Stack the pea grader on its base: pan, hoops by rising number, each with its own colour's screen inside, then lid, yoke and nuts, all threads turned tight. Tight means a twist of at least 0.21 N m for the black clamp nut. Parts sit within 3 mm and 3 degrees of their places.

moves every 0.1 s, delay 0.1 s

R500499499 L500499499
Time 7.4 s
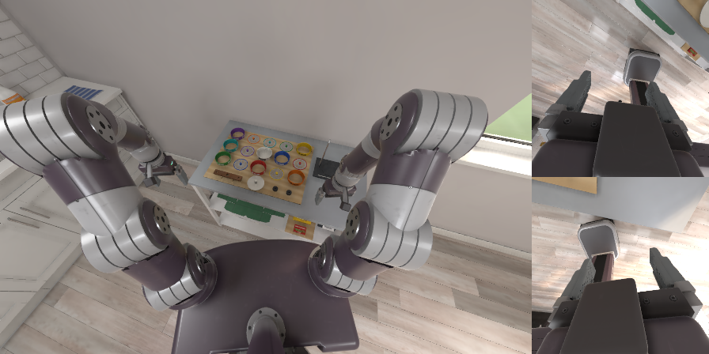C556 R565662326500600500600500505094e556543297 L411646339499600500600501506094e435542293

B500500503
B502499509
B504497518
B505495528
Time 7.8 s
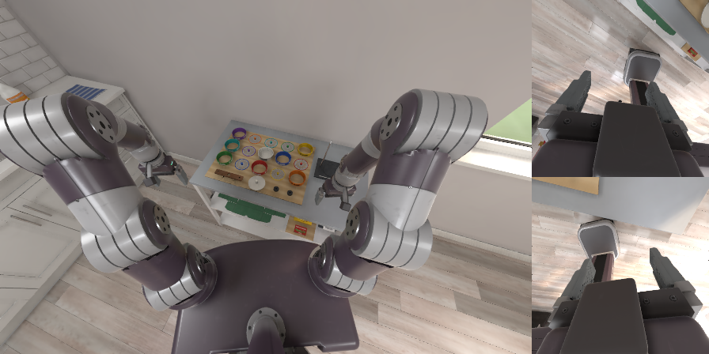C556 R565662326500600500600500505094e556543297 L411646339499600500600501506094e435542293

R501500500 B506494538
B508494546
B510493554
B512492561
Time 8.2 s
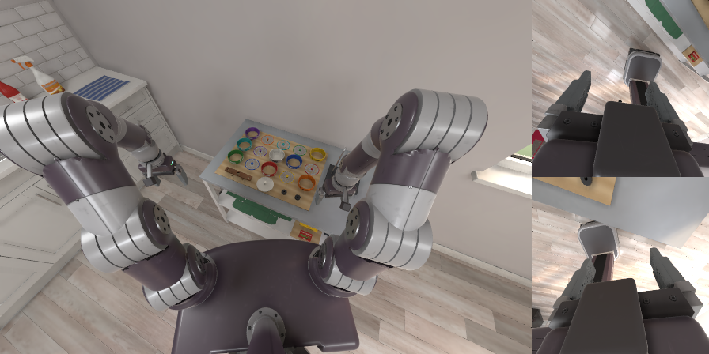C556 R565662326500600500600500505094e556543297 L411645339499600500600501506094e435542293

B513490567
B514490572
B514490576
B515489580
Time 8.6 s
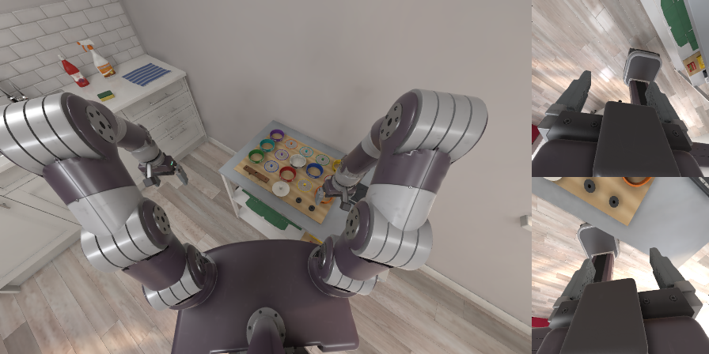C556 R565662326500600499600500505094e556543297 L411646339499600500600501506094e435542293

B515489581
B515489582
B515489582
B515489580
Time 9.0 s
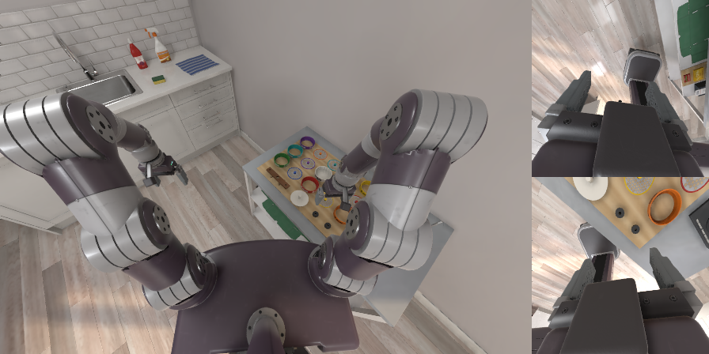C556 R565662326500600499600500505094e556543297 L411646339500600500600500506094e435542293

B515489579
B514490574
B513490569
B512491564
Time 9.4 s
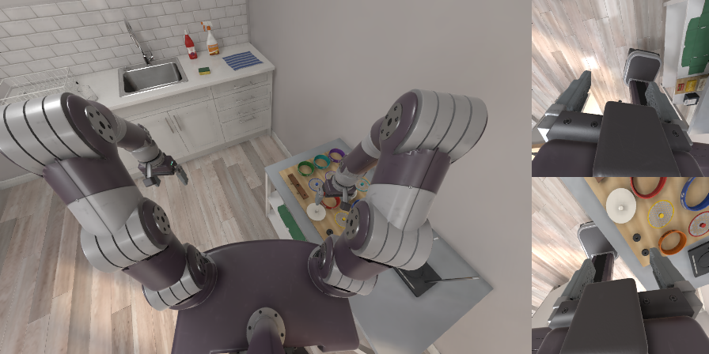C556 R565662326500600499600500505094e557543295 L411646339500600500600500506094e435542293

B511492558
B510493550
B508494542
B506495533
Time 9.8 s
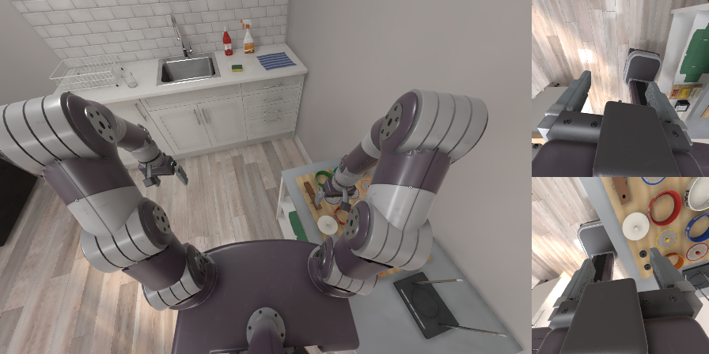C556 R565662326500600499600500505094e557543296 L411646339500600500600500507094e435542293

B504497525
B502498515
hold
hold
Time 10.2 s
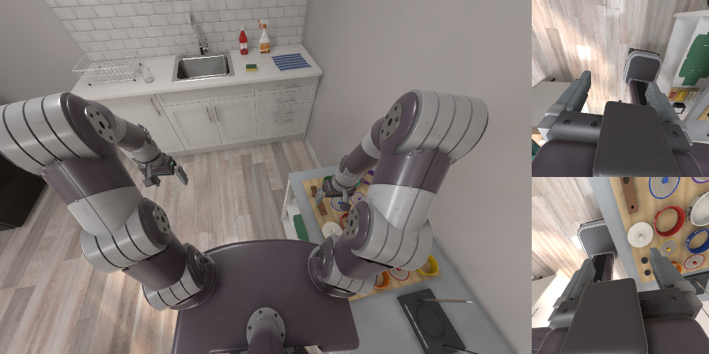C556 R565662326500600499600500505094e556543297 L411646339500600500600500507094e435542292

hold
hold
hold
R500502499 L500502499
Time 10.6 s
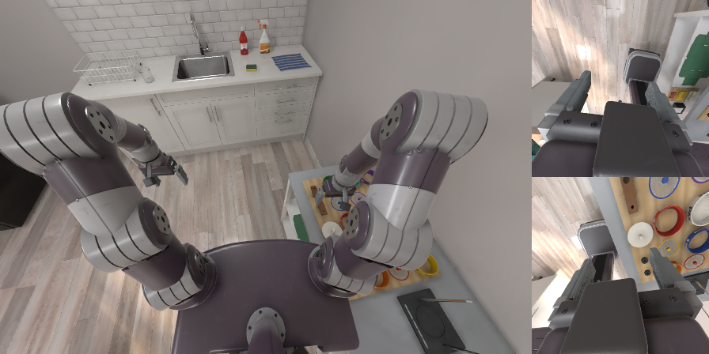C556 R565662326500600500600500505094e556543297 L411646339499600500600501507094e435542293

R500508499e500508500 L500507498e500508500
R500515499e500516499 L500515498e500516499
R500521498e500522500 L500522499e500522500
R500526498e501524504 L500526500e499524503
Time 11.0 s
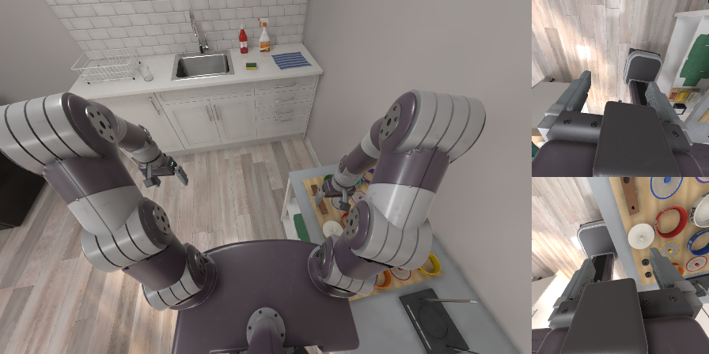C556 R565663326500600500600500505094e556542298 L411646339499600500600500506094e435541293

R501524499e501523503 L501523499e499522501
R501521500e500521501 L501520499e500520500
R500519499e500520499 L500518499e500520499
R500520498e500521499 L500520498e500521500
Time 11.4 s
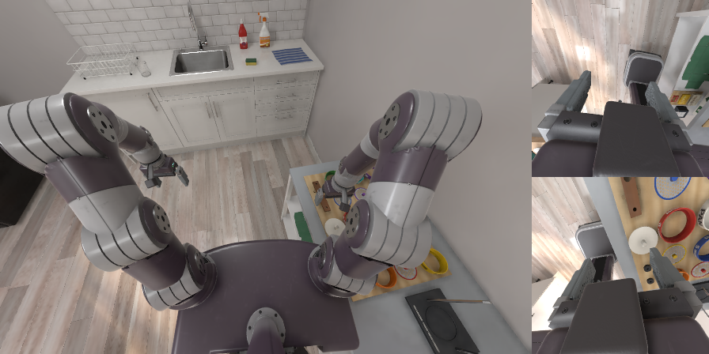C556 R565664326500600499600500505094e557543298 L411648339499600500600500506094e435541293

R500519498e500521499 L500519499e500521500
R500518499e500519499 L500518499e500520499
R500514499e499517496 L500514499e501519497
R500507499e498511495 L500507499e502512497
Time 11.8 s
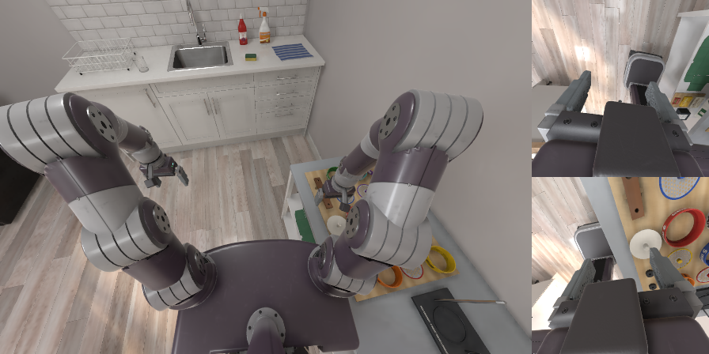C556 R565663326500600499600500505094e556543298 L411646339499600500600500506094e435542293

hold
hold
hold
hold
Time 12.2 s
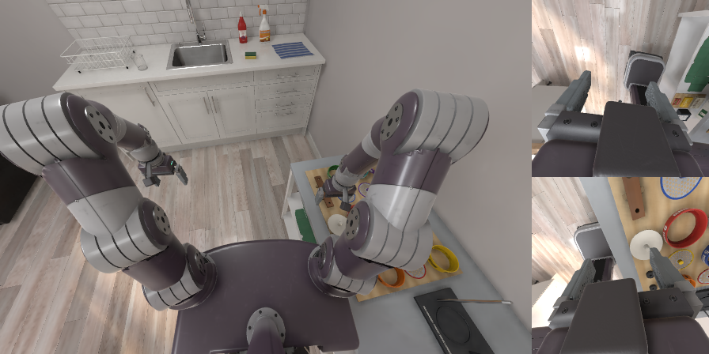C556 R565662326500600500600500505094e556543297 L411645339499600500600501507094e435542293

R507502499501503500460
R514505499502506499460
R518506499503511498460
R520505499504515497460
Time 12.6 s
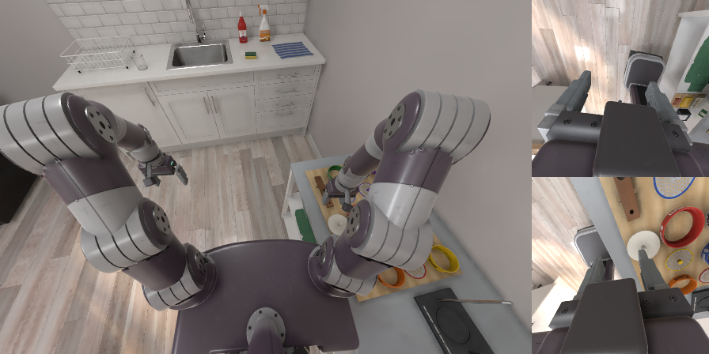C556 R569663326501600501600499499049e558543297 L411646339500600500600500506094e435542293

R520505498504517496467
R519506498505518496500
R519506499505518496500
R519505499505517497500
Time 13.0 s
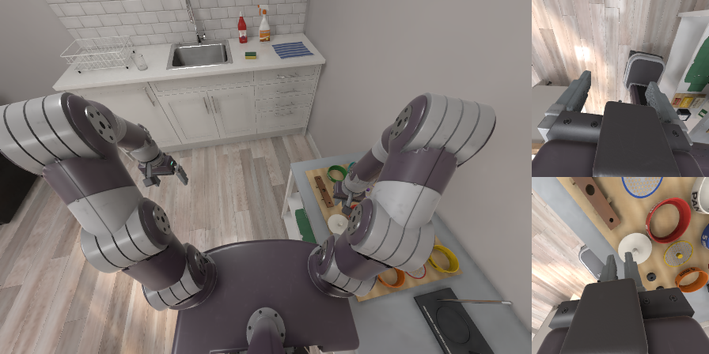C556 R577666326507600507596495473017e561545298 L411646339499600500600500506094e435542293

R519504499505517497500
R519505499505518496500
R519505499505518496500
R519504498505518496500
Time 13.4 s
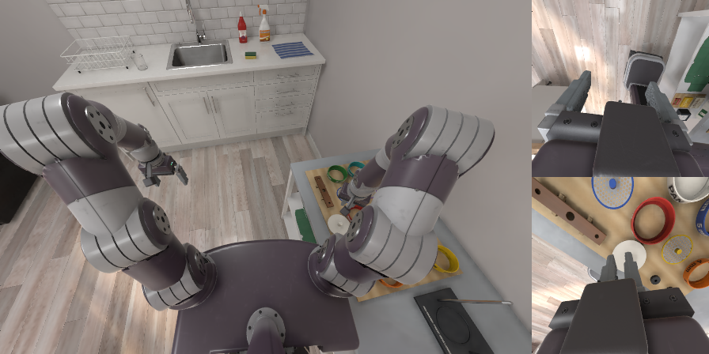C556 R586669326515598512584493446017e563550295 L411646339499600500600501507094e435542293

R520504498506518497500
R520504499506517497500
R519504499506517497500
R519504498506517497500e497514489 Le499500500
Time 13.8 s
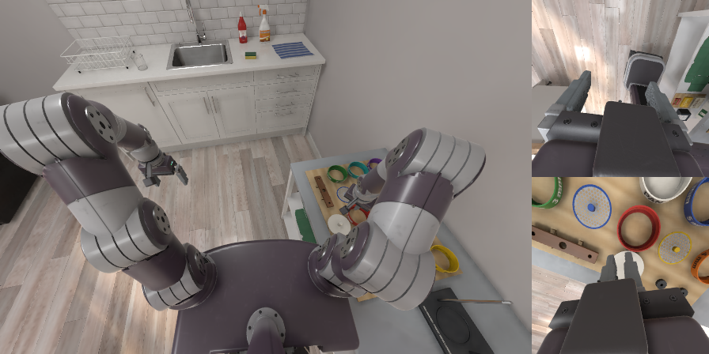C556 R595672326523596515567496426017e563556289 L411646339499600500600501507094e435542293

R519505498506517497500e499514492 Le500499500
R519505499506516497500e499514493 Le500499500
R518505499504513497500e501511497
R516504498502508498500e504508500 Le500500499
